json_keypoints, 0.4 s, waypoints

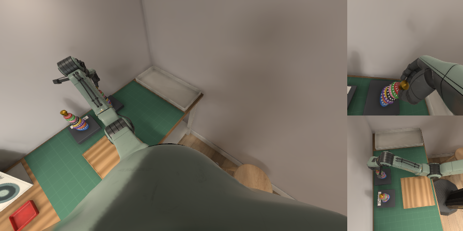R 721 407 216, 0 -1 -100, 97 24 0, 30, tips 18 30 149, 31 79 150, 8 79 149, -13 50 69. Base. Camera 99 -9 780, 53 -7 -84, -13 -99 0
{"arm": {"points": [720.7, 408.3, 335.9, 696.8, 401.2, 215.9, 744.9, 413.0, 215.9], "thumb": [18.4, 30.4, 148.5], "index": [30.9, 79.2, 150.2], "middle": [8.4, 78.8, 149.4], "ring": [-13.4, 50.4, 69.1]}, "base": [0.0, 0.0, 0.000]}

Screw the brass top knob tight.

{"arm": {"points": [720.9, 406.7, 335.7, 705.1, 387.2, 215.6, 737.5, 425.8, 215.7], "thumb": [19.4, 31.3, 148.5], "index": [30.9, 81.1, 150.2], "middle": [8.4, 79.7, 149.5], "ring": [-13.3, 48.3, 78.7]}, "base": [0.6, 0.0, 0.001]}
